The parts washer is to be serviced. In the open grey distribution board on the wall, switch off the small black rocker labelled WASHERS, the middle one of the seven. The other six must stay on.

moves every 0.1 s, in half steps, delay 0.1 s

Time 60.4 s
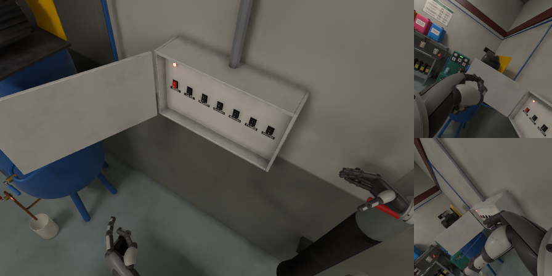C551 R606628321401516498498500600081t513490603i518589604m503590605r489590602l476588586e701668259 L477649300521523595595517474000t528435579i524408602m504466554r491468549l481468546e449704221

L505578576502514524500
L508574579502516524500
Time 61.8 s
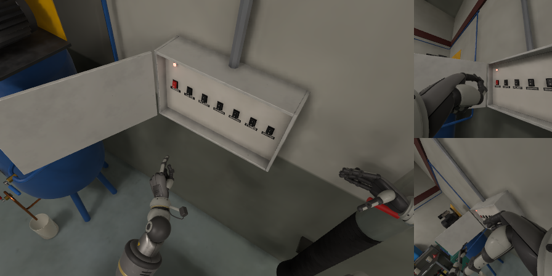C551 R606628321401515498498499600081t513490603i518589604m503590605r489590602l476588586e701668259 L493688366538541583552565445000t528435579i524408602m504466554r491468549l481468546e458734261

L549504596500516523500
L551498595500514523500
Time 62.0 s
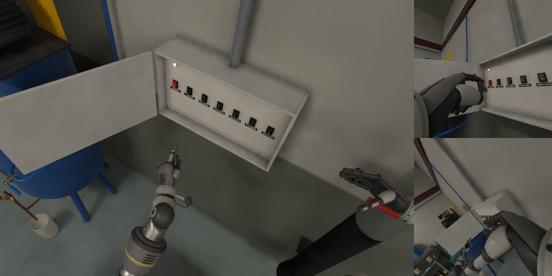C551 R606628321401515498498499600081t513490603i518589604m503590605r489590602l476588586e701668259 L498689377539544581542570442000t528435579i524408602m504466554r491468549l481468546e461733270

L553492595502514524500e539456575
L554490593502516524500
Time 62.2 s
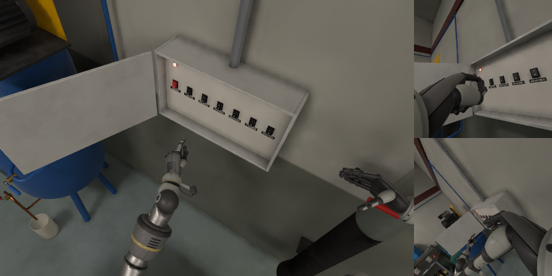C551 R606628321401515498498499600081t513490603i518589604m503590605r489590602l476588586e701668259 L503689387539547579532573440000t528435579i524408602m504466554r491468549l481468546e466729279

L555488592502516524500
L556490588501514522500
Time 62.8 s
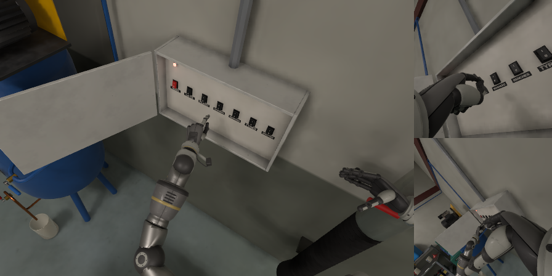C551 R606628321401515498498499600081t513490603i518589604m503590605r489590602l476588586e701668259 L521687415539556573503578438000t528435579i524408602m504466554r491468549l481468546e481710300

hold
L501500503
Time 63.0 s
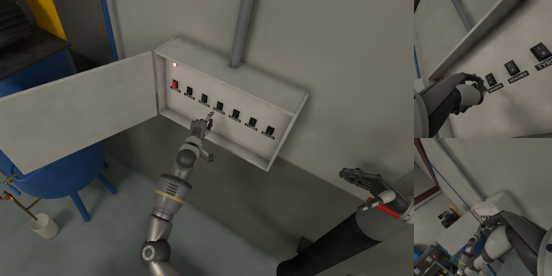C551 R606628321401515498498499600081t513490603i518589604m503590605r489590602l476588586e701668259 L524687419539557572499579438000t528435579i524408602m504466554r491468549l481468546e485707303

hold
L500500500
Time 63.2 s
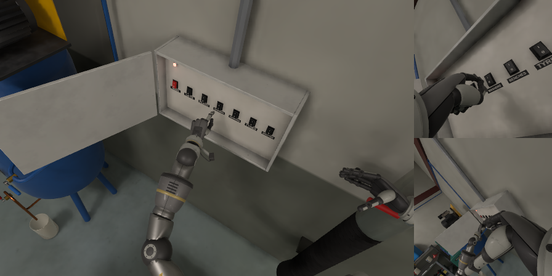C551 R606628321401515498498499600081t513490603i518589604m503590605r489590602l476588586e701668259 L524687419539557572499579438000t528435579i524408602m504466554r491468549l481468546e485707303

L505504510
L515512524
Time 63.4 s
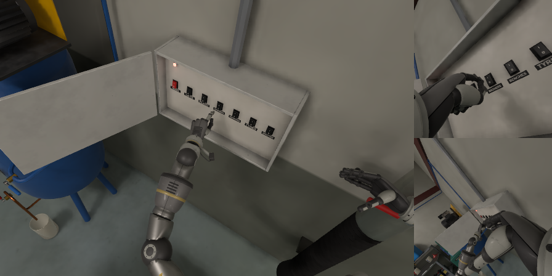C551 R606628321401515498498499600081t513490603i518589604m503590605r489590602l476588586e701668259 L524687419539557572499579438000t528435579i524408602m504466554r491468549l481468546e485707303

L521512531
L522510529
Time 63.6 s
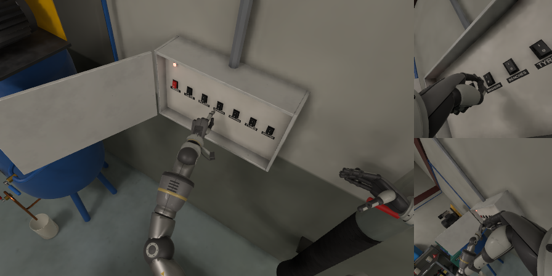C551 R606628321401515498498499600081t513490603i518589604m503590605r489590602l476588586e701668259 L525688421539557572499579438000t528435579i524408602m504466554r491468549l481468546e488707305

L516504521
L512504515
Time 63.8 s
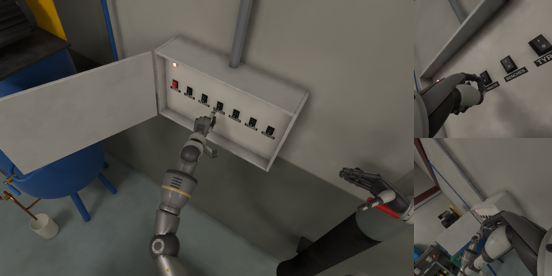C551 R606628321401515498497499600081t513490603i518589604m503590605r489590602l476588586e701668259 L528689425539557572499579438000t528435579i524408602m504466554r491468549l481468546e492706307

L509504512
L511508512
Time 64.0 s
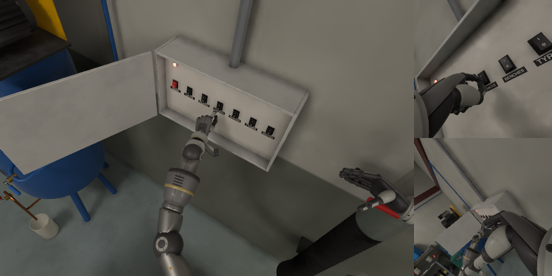C551 R606628321401515498498499600081t513490603i518589604m503590605r489590602l476588586e701668259 L528689426539557572499579439000t528435579i524409602m504466554r491468549l481468546e494706308

L514510515i500497499
L517512519
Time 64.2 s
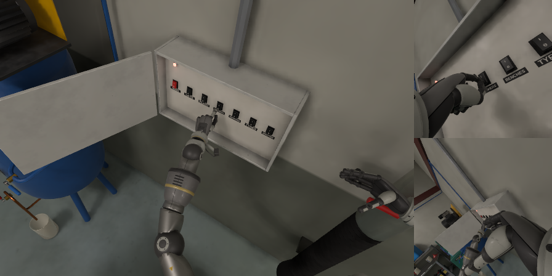C551 R605628320401516498498499600081t513490603i518589604m503590605r489590602l476588586e701668259 L529688426539556573499580440000t528435579i524411603m504466554r491468549l481468546e495706308

L520514522
L524516523494500504500i500494498
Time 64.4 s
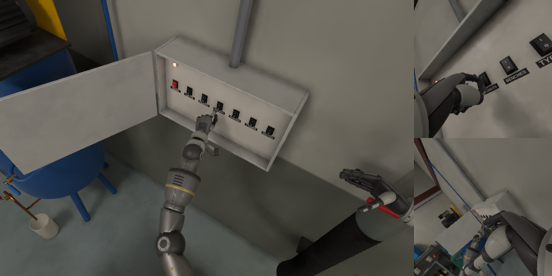C551 R605628320401516498498499600081t513490603i518589604m503590605r489590602l476588586e701668259 L529688426539555574500580440000t528435579i524413603m504466554r491468549l481468546e496706309

L522518523
L521516518i500490498
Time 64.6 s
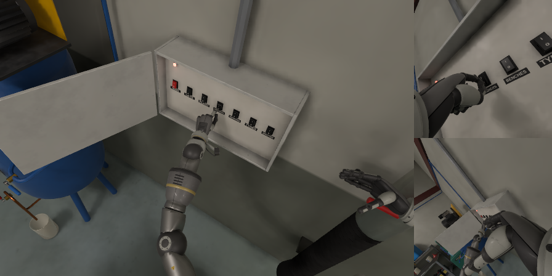C551 R605628320401516498498499600081t513490603i518589604m503590605r489590602l476588586e701668259 L529688427539554574500581441000t528435579i523416604m504466554r491468549l481468546e497706309

Li501488497
Li502487497
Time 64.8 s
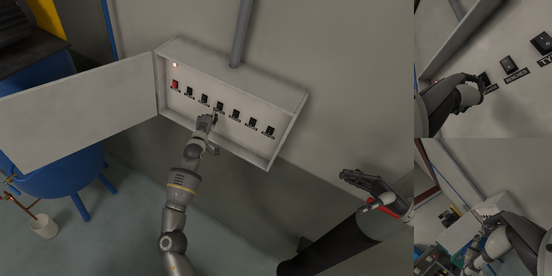C551 R605628320401516498497499600081t513490603i518589604m503590605r489590602l476588586e701668259 L529688428539554575500581441000t528435579i522417604m504466554r491468549l481468546e497706310

Li503485496
L508510501i503484495
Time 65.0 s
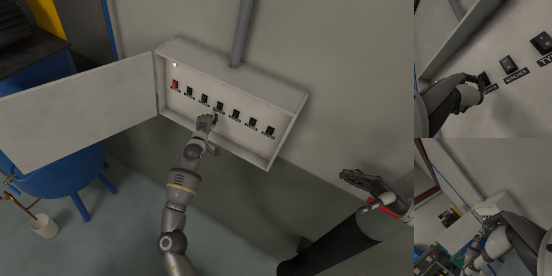C551 R605628320401516498498499600081t513490603i518589604m503590605r489590602l476588586e701668259 L529688428539554575500581441000t528435579i522418604m504466554r491468549l481468546e497706310

L489504477i504482494e453490477
L463490449i504483493
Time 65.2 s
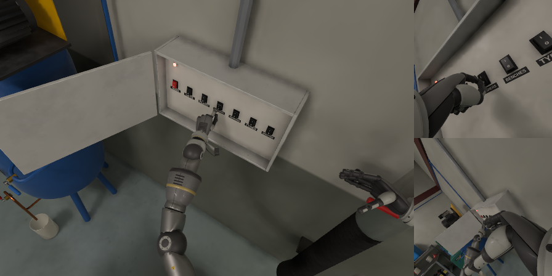C551 R605628320401516498497499600081t513490603i518589604m503590605r489590602l476588586e701668259 L529689427539555574500580441000t528435579i522414604m504466554r491468549l481468546e496707309

L440476424i502493497
L431476414i499504502
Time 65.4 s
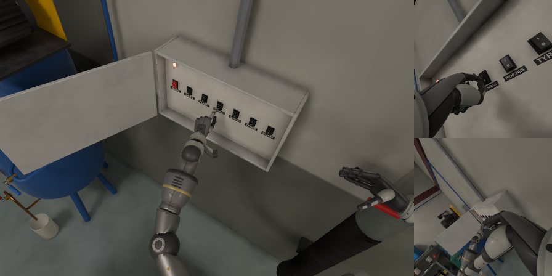C551 R606629322401515498498500600081t513490603i518589604m503590605r489590602l476588586e701668259 L526689423538557573499579439000t528435579i525401599m504466554r491468549l481468546e488706305

L433482419
L442486431i499505502
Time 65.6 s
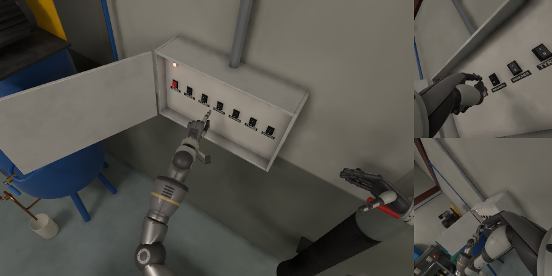C551 R605628320401515498497499600081t513490603i518589604m503590605r489590602l476588586e701668259 L518685413538557573499579439000t528435579i525400599m504466554r491468549l481468546e479707298

L453486441i500503501
L470492460i500503501
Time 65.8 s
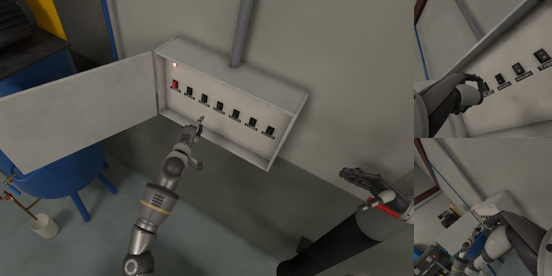C551 R606628321401515498497500600081t513490603i518589604m503590605r489590602l476588586e701668259 L512684406538557573499579439000t528435579i524405601m504466554r491468549l481468546e471708292

L487498483
hold
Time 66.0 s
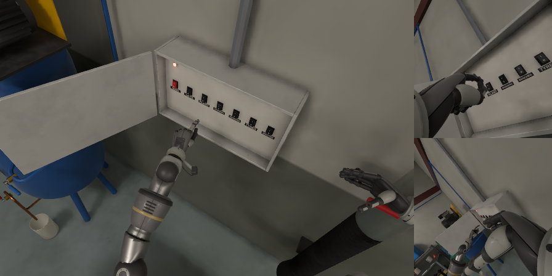C551 R605628320401515498497499600081t513490603i518589604m503590605r489590602l476588586e701668259 L508682401538557573499579439000t528435579i525406602m504466554r491468549l481468546e468708287

hold
hold
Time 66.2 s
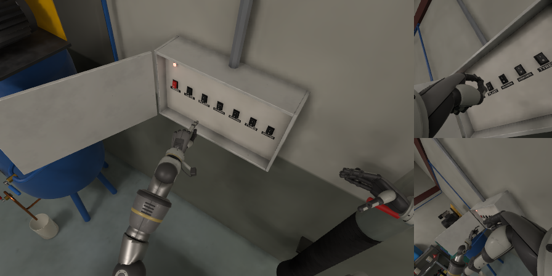C551 R606628321401515498497499600081t513490603i518589604m503590605r489590602l476588586e701668259 L508683400538557573498579438000t528435579i524407602m504466554r491468549l481468546e467708287

hold
hold
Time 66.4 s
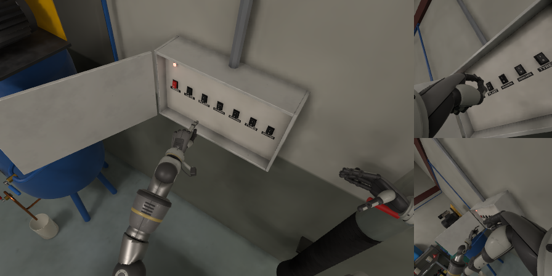C551 R606628321401515498497499600081t513490603i518589604m503590605r489590602l476588586e701668259 L508683400538557573498579439000t528435579i524407602m504466554r491468549l481468546e467708287

hold
hold
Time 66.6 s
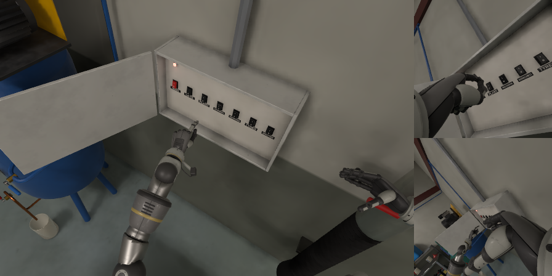C551 R606628321401515498497499600081t513490603i518589604m503590605r489590602l476588586e701668259 L508683400538557573498579439000t528435579i524407602m504466554r491468549l481468546e467708287

hold
hold
